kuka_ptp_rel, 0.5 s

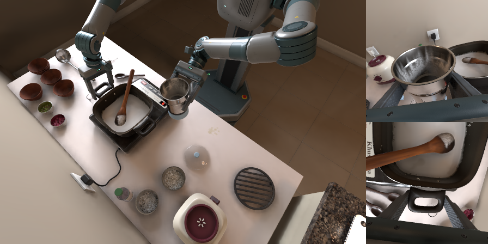R joints 97 18 -119 45 -70 67 -66, 854 -246 130, 18 0 -98, 98 -1 18, 89. L joints 105 19 -123 119 27 -87 -65, 716 96 222, 90 11 -43, 7 -99 -13, 101. Torso joints 667. Camera 1020 396 867, -36 -29 -89, -65 76 1

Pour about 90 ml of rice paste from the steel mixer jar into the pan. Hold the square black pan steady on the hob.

R: PTP_REL {A1 0.08, A2 0.06, A3 -0.01, A4 0.14, A5 -0.02, A6 0.01, A7 0.08}
R: GRIP(78.5)
L: PTP_REL {A1 3.59, A2 -9.16, A3 -3.48, A4 -15.48, A5 7.28, A6 5.77, A7 -19.61}
L: GRIP(90.5)
